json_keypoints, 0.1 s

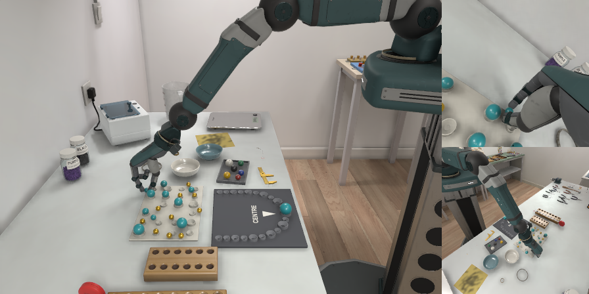R 682 319 22, -4 10 -99, 95 30 -1, 2, tips 15 34 124, 16 59 126, 6 44 73. Camera 172 1036 570, 33 -83 -44, -93 -36 -1
{"arm": {"points": [687.2, 307.7, 141.7, 671.6, 315.9, 22.5, 692.6, 322.5, 22.3], "thumb": [15.2, 34.5, 124.5], "index": [15.6, 59.4, 125.6], "middle": [6.3, 43.5, 72.6]}}

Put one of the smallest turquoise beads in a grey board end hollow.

{"arm": {"points": [686.1, 307.7, 149.3, 671.6, 316.1, 30.0, 690.7, 322.0, 29.8], "thumb": [16.3, 41.1, 122.7], "index": [16.8, 53.6, 123.6], "middle": [6.4, 43.4, 70.9]}}
